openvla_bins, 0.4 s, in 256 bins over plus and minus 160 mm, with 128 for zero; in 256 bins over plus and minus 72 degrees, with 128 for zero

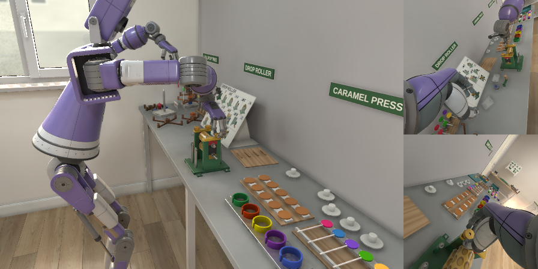R 67 -5 1213, -1 94 35, 50 31 -81, 24, tips 16 28 124, 23 67 125, 6 66 125, -10 43 56. L -176 -377 1576, -1 94 35, -94 -13 31, 34, tips 15 -22 124, 24 -71 125, 6 -71 125, -10 -40 66. Base. Camera 592, 1 -94 -35

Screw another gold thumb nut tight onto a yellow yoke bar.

128 120 125 129 58 102 88 128 124 128 128 131 128 128 131 128 128 126 134 128 128 128 128 128 128 89 128 128 128 128 128 128 128 128 128 128 128 128 128 128 128
